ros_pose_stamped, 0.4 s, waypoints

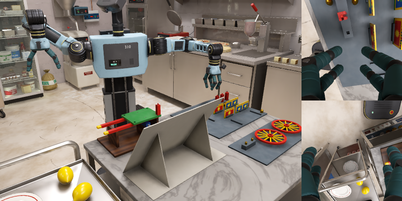R 262 -394 365, 0 0 -100, 0 100 0, 112, tips 19 -66 131, 19 66 131, -19 66 131, -19 -66 131. L 234 515 154, 0 -2 -100, 98 17 0, 30, tips 18 23 131, 19 -23 131, -19 -23 131, -19 23 131. Base. Camera 1523 -227 645, -90 25 -37, 28 96 -2
right_pose: {position: {x: 0.2624, y: -0.3938, z: 0.3652}, orientation: {x: 0.000, y: -1.000, z: -0.001, w: 0.001}}
right_gripper: {position: 0.1117}
right_thumb: {thumb_x: 0.0186, thumb_y: -0.0659, thumb_z: 0.1312}
right_index: {index_x: 0.0186, index_y: 0.0657, index_z: 0.1312}
right_middle: {middle_x: -0.0186, middle_y: 0.0657, middle_z: 0.1312}
right_ring: {ring_x: -0.0186, ring_y: -0.0657, ring_z: 0.1312}
left_pose: {position: {x: 0.2336, y: 0.5149, z: 0.1541}, orientation: {x: 0.642, y: 0.766, z: -0.008, w: 0.006}}
left_gripper: {position: 0.0304}
left_thumb: {thumb_x: 0.0184, thumb_y: 0.0232, thumb_z: 0.1308}
left_index: {index_x: 0.0186, index_y: -0.0233, index_z: 0.1311}
left_middle: {middle_x: -0.0186, middle_y: -0.0228, middle_z: 0.1309}
left_ring: {ring_x: -0.0186, ring_y: 0.0230, ring_z: 0.1309}
base: {forward: 0.0000, left: 0.0000, turn_left: 0.000}

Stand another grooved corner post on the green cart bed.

right_pose: {position: {x: 0.2622, y: -0.3937, z: 0.3652}, orientation: {x: 0.000, y: -1.000, z: -0.002, w: 0.001}}
left_pose: {position: {x: 0.2054, y: 0.5604, z: 0.1007}, orientation: {x: 0.556, y: 0.831, z: 0.002, w: 0.000}}
left_gripper: {position: 0.0306}
left_thumb: {thumb_x: 0.0184, thumb_y: 0.0231, thumb_z: 0.1307}
left_index: {index_x: 0.0186, index_y: -0.0234, index_z: 0.1310}
left_middle: {middle_x: -0.0186, middle_y: -0.0225, middle_z: 0.1312}
left_ring: {ring_x: -0.0186, ring_y: 0.0225, ring_z: 0.1310}
base: {forward: 0.0000, left: 0.0001, turn_left: 0.000}
